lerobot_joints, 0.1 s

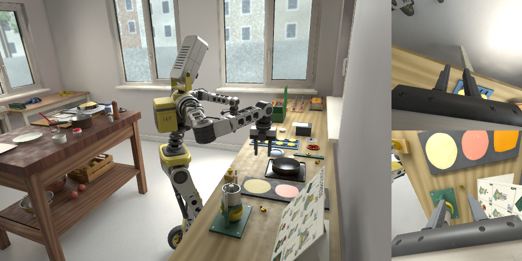R joints 85 100 -76 113 -85 98 -40, 299 -469 273, 0 1 -100, 81 -59 0, 46. L joints 71 49 -83 99 77 -85 19, 449 222 127, 0 0 -100, 52 86 0, 28. Torso joints 457. Base. Camera -248 -1466 807, 22 91 -35, 96 -26 -6
{"right_j1.pos": 85.1, "right_j2.pos": 100.2, "right_j3.pos": -75.8, "right_j4.pos": 113.4, "right_j5.pos": -85.1, "right_j6.pos": 98.1, "right_j7.pos": -40.0, "right_grip.pos": 42, "left_j1.pos": 71.5, "left_j2.pos": 48.5, "left_j3.pos": -83.2, "left_j4.pos": 99.3, "left_j5.pos": 76.7, "left_j6.pos": -84.6, "left_j7.pos": 19.4, "left_grip.pos": 25, "t1.pos": 457.3, "forward.pos": 0.0, "left.pos": 0.0, "turn_left.pos": 0.0}

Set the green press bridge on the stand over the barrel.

{"right_j1.pos": 85.1, "right_j2.pos": 100.1, "right_j3.pos": -75.8, "right_j4.pos": 113.5, "right_j5.pos": -85.2, "right_j6.pos": 98.2, "right_j7.pos": -39.9, "right_grip.pos": 42, "left_j1.pos": 71.5, "left_j2.pos": 48.6, "left_j3.pos": -83.2, "left_j4.pos": 99.3, "left_j5.pos": 76.8, "left_j6.pos": -84.6, "left_j7.pos": 19.4, "left_grip.pos": 25, "t1.pos": 457.3, "forward.pos": 20.5, "left.pos": 1.2, "turn_left.pos": 6.8}
